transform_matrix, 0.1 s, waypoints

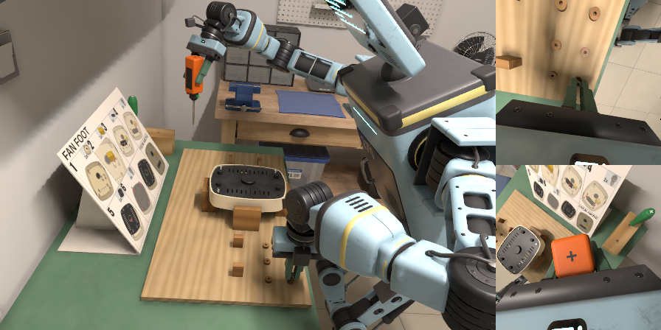R 620 -257 1104, 37 39 -84, 72 -70 0, 42. L 372 279 844, -1 -9 -100, -100 6 1, 8. Base. Camera 572 849 1450, -11 -86 -50, -99 8 9
right matrix: 0.586 0.719 0.375 0.620 0.603 -0.695 0.391 -0.257 0.542 -0.003 -0.840 1.104; gripper: 0.042
left matrix: -0.063 -0.998 -0.014 0.372 -0.994 0.064 -0.091 0.279 0.092 0.008 -0.996 0.844; gripper: 0.008
base: 0.000 0.000 0.000

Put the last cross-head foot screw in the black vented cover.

right matrix: 0.585 0.719 0.376 0.619 0.602 -0.695 0.392 -0.258 0.543 -0.003 -0.840 1.105; gripper: 0.032
left matrix: -0.064 -0.998 -0.009 0.375 -0.994 0.064 -0.085 0.183 0.086 0.003 -0.996 0.925; gripper: 0.000
